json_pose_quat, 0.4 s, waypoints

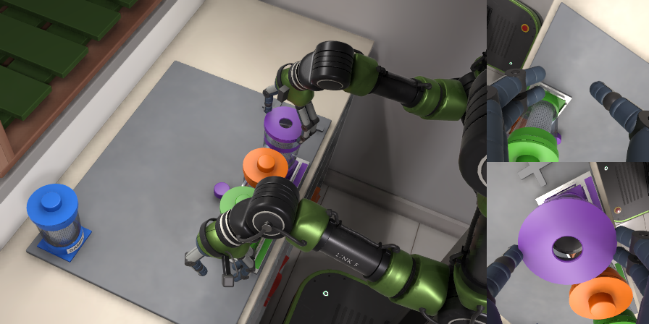R 401 -117 992, 1 0 -100, -94 34 -1, 90, tips 0 -54 145, 12 53 146, -12 53 147. L 381 268 978, 0 0 -100, 90 44 0, 45, tips 0 32 145, 12 -31 147, -12 -31 147. Base. Camera 233 692 1918, 18 -57 -80, -91 -41 9
{"right": {"position": [0.401, -0.117, 0.992], "rotation": [0.002, -0.575, 0.818, -0.003], "gripper": 0.090, "thumb": [0.000, -0.054, 0.145], "index": [0.012, 0.053, 0.146], "middle": [-0.012, 0.053, 0.147]}, "left": {"position": [0.381, 0.268, 0.978], "rotation": [0.001, 0.531, 0.847, 0.000], "gripper": 0.045, "thumb": [0.000, 0.032, 0.145], "index": [0.012, -0.031, 0.147], "middle": [-0.012, -0.031, 0.147]}, "base": [0.000, 0.000, 0.000]}

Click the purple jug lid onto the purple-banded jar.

{"right": {"position": [0.400, -0.116, 0.978], "rotation": [0.001, -0.575, 0.818, 0.002], "gripper": 0.073, "thumb": [0.000, -0.010, 0.137], "index": [0.012, 0.017, 0.142], "middle": [-0.012, 0.016, 0.142]}}
